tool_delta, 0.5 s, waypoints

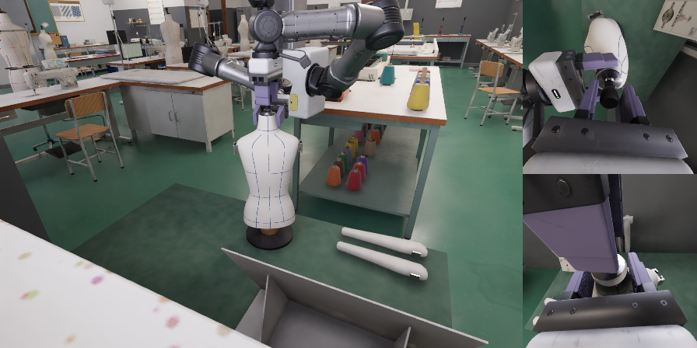R 10 239 797, -24 20 -95, -97 -1 24, 54. L 9 185 795, 0 100 0, -45 0 -89, 36. Base. Camera 647, -1 46 89, 100 3 0

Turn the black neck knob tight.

R500500500500500500490 L500500500500500494487 B500500500
